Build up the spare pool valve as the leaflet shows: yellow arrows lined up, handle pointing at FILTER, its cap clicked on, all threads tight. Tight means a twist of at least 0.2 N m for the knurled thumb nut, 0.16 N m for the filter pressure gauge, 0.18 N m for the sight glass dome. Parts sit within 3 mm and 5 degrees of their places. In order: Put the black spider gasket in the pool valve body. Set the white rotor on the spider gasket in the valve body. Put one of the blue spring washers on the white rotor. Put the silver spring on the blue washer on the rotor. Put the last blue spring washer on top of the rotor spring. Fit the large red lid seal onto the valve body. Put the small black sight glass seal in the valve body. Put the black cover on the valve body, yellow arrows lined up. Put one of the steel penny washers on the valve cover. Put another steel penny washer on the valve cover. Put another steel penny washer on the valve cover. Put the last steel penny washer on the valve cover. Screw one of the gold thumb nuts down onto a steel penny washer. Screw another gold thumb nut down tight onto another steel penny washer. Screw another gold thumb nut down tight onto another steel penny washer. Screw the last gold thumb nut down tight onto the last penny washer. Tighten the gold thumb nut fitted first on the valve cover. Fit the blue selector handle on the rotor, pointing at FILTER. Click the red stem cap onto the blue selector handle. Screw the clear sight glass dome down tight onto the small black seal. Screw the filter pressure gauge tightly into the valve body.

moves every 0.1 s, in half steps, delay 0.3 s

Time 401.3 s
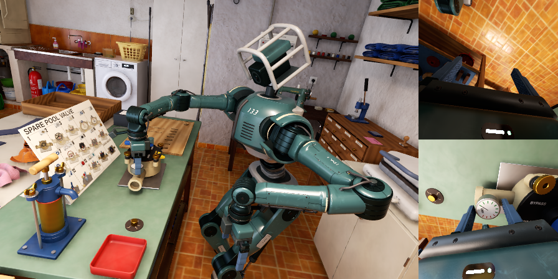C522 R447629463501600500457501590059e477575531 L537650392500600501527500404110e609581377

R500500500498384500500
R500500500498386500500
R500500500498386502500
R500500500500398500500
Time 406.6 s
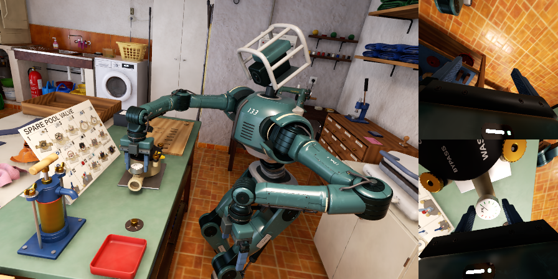C522 R447629463502600500600498491059e477575531 L537650392500600501527500404110e609581377

R500424500
R500420500500498500500
R500420508500490500500
R501420518500478500500
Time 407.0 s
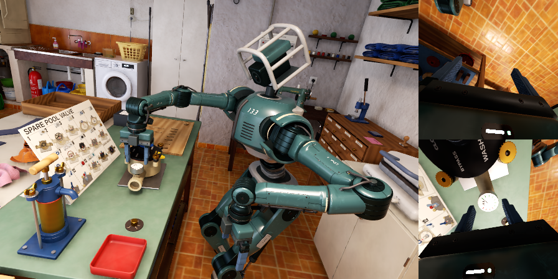C522 R447619463502600500600498491059e478569531 L537650392500600501527500404110e609581377

R500424534500462500505
R501428550500444500500
R503442560500430500506
R503456566498424500500
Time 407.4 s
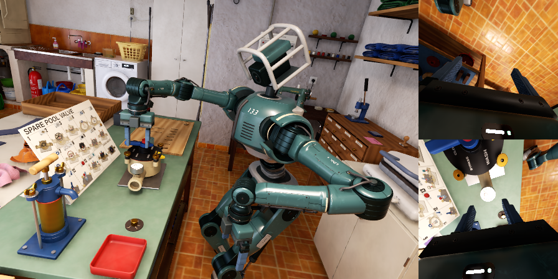C522 R447602465502600499600498499059e479561531 L537650392500600501527501404110e609581377

R501474568500422500503e488486571
R501488568500422500500e492484571
R503498566500420500504e496484572
R503502568500420500500e496496570
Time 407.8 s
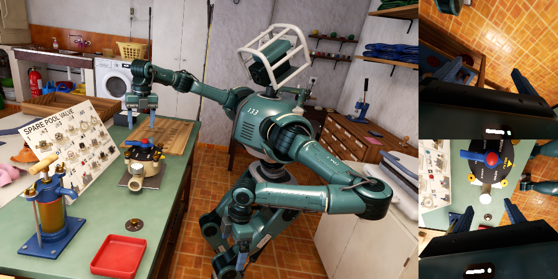C522 R448590476501600499590499545068e477555542 L537650392500600501527501404110e609581377

R503500566500422498503e497502564
R503502564500424498500e503496564
R501500560500430500500e505494558
R503500550500442500500e504500548
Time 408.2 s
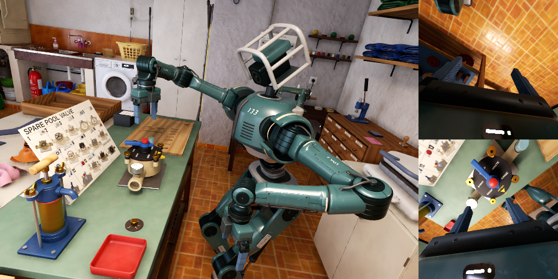C522 R448588491501600499550500586075e476553558 L537650392500600501527501404110e609581377

R502500534500458500500
R501500520500476500500
R500500508500490500503
R500500502
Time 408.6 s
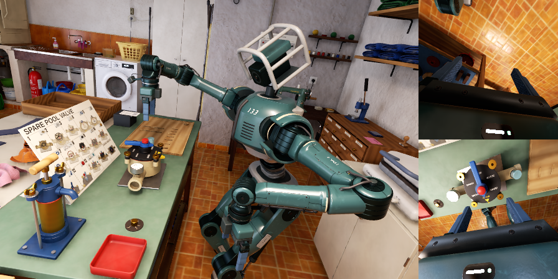C522 R449588503501600500503500600078e477553570 L537650392500600501527501404110e609581377

hold
hold
hold
hold
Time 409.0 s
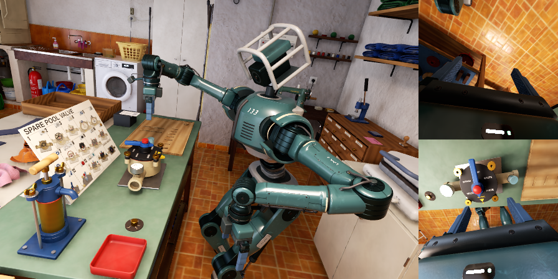C522 R449588506501600500491500600081e477553573 L537650392500600501527501404110e609581377

hold
hold
hold
hold
